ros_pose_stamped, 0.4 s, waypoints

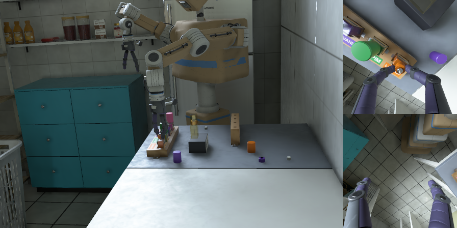R 308 -269 271, 0 0 -100, 0 100 0, 126, tips 0 -74 146, 0 74 147. L 531 329 82, -1 0 -100, 9 100 0, 18, tips 0 19 145, 0 -16 146. Base. Camera 1321 1584 581, -54 -80 -27, -81 58 -7
right_pose: {position: {x: 0.3081, y: -0.2694, z: 0.2705}, orientation: {x: -0.001, y: -1.000, z: -0.002, w: 0.002}}
right_gripper: {position: 0.1261}
right_thumb: {thumb_x: 0.0000, thumb_y: -0.0744, thumb_z: 0.1461}
right_index: {index_x: 0.0000, index_y: 0.0737, index_z: 0.1467}
left_pose: {position: {x: 0.5312, y: 0.3289, z: 0.0820}, orientation: {x: -0.047, y: -0.999, z: -0.001, w: 0.003}}
left_gripper: {position: 0.0180}
left_thumb: {thumb_x: 0.0000, thumb_y: 0.0188, thumb_z: 0.1454}
left_index: {index_x: 0.0000, index_y: -0.0158, index_z: 0.1464}
base: {forward: 0.0000, left: 0.0000, turn_left: 0.000}

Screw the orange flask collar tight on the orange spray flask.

right_pose: {position: {x: 0.3082, y: -0.2695, z: 0.2708}, orientation: {x: -0.001, y: -1.000, z: -0.001, w: 0.001}}
right_index: {index_x: 0.0000, index_y: 0.0736, index_z: 0.1468}
left_pose: {position: {x: 0.5315, y: 0.3295, z: 0.0828}, orientation: {x: -0.483, y: -0.876, z: 0.000, w: 0.000}}
left_gripper: {position: 0.0030}
left_thumb: {thumb_x: 0.0000, thumb_y: 0.0067, thumb_z: 0.1409}
left_index: {index_x: 0.0000, index_y: 0.0033, index_z: 0.1383}
base: {forward: 0.0000, left: 0.0001, turn_left: 0.000}
